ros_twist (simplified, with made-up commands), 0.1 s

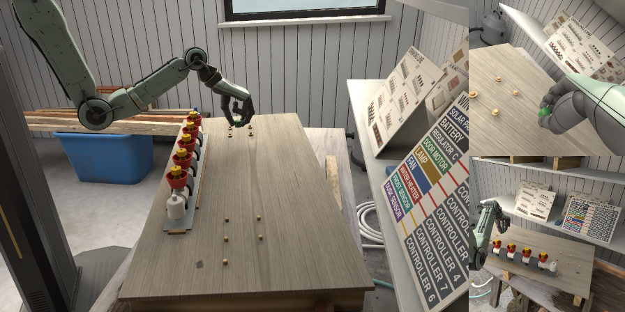R 613 50 820, 1 1 -100, 99 -16 1, 14, tips 20 38 149, 31 71 151, 8 71 149, -14 52 68. Base. Camera 346 -1098 1264, 19 88 -44, 97 -24 -7

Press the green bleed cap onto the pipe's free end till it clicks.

twist: {linear: {x: -0.133, y: -0.199, z: 0.048}, angular: {x: -0.02, y: -0.03, z: -0.17}}
gripper: {position: 0.000}
thumb: {thumb_x: 0.000, thumb_y: 0.000, thumb_z: 0.000}
index: {index_x: 0.000, index_y: 0.000, index_z: 0.000}
middle: {middle_x: 0.000, middle_y: 0.000, middle_z: 0.000}
ring: {ring_x: 0.000, ring_y: 0.000, ring_z: 0.000}
cmd_vel: {linear: {x: 0.000, y: 0.000}, angular: {z: 0.00}}
